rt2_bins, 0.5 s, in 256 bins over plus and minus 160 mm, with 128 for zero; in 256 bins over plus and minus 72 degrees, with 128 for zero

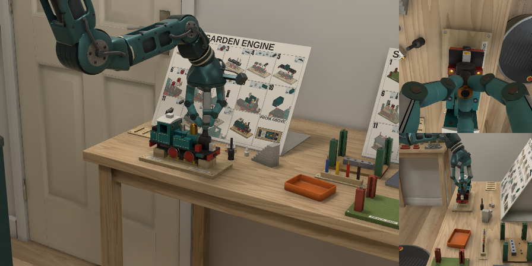R 524 -26 923, 0 0 -100, -97 23 0, 7, tips 0 -12 153, 10 6 152, -10 6 152. Base. Camera -600 -1058 1433, 69 64 -33, 69 -73 2

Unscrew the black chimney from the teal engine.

0 128 128 128 128 128 109 234 128 112 135 145 141 138 113 140 138 128 128 128
